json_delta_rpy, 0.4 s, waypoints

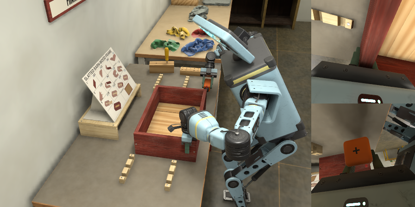R 259 -319 71, 11 75 -65, -99 13 -2, 42. L 382 321 73, 1 0 -100, -14 -99 0, 19. Base. Camera 390 1494 1117, 10 -83 -55, -99 -10 -3

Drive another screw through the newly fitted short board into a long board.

{"right": {"position": {"x": 1.0, "y": 15.4, "z": 0.3}, "rotation": {"roll": 0.8, "pitch": 0.6, "yaw": -0.9}, "grip": 0.29}, "left": {"position": {"x": -1.5, "y": -6.8, "z": 0.0}, "rotation": {"roll": -0.5, "pitch": -0.1, "yaw": 0.3}, "grip": 0.00}, "base": {"forward": -0.2, "left": -0.4, "turn_left": 0.0}}
